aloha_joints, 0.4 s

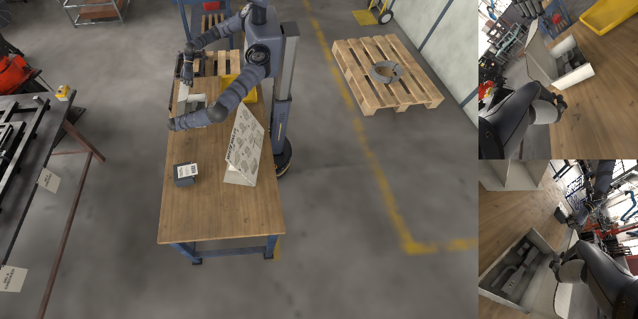R joints 50 33 -60 108 64 -64 -33, 497 -27 224, 29 0 -96, 3 100 1, 0, tips 34 65 102, 21 42 64, 5 40 64, -10 38 59, -22 38 55. L joints 84 53 -117 78 -42 45 96, 534 280 137, 0 0 -100, -17 98 0, 0, tips 34 -65 102, 20 -42 63, 5 -41 64, -10 -37 59, -22 -38 54. Torso joints 822. Base. Camera 185 1219 1280, 2 -53 -85, -100 6 -6
[1.469, 0.925, -2.035, 1.355, -0.737, 0.784, 1.676, 0.00, 0.034, -0.065, 0.102, 0.020, -0.042, 0.063, 0.005, -0.041, 0.064, -0.010, -0.037, 0.059, -0.022, -0.038, 0.054, 0.874, 0.578, -1.041, 1.884, 1.115, -1.117, -0.569, 0.00, 0.034, 0.065, 0.102, 0.021, 0.042, 0.064, 0.005, 0.040, 0.064, -0.010, 0.038, 0.059, -0.022, 0.038, 0.055, 0.822, 0.000, 0.000, 0.000]

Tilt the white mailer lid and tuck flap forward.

[1.468, 0.923, -2.035, 1.353, -0.736, 0.785, 1.676, 0.00, 0.034, -0.065, 0.102, 0.020, -0.042, 0.063, 0.005, -0.041, 0.064, -0.010, -0.037, 0.059, -0.021, -0.037, 0.055, 0.778, 0.595, -1.079, 1.908, 0.802, -0.931, -0.601, 0.00, 0.034, 0.065, 0.102, 0.021, 0.042, 0.065, 0.006, 0.040, 0.063, -0.010, 0.038, 0.059, -0.021, 0.037, 0.055, 0.822, 0.000, 0.000, 0.000]
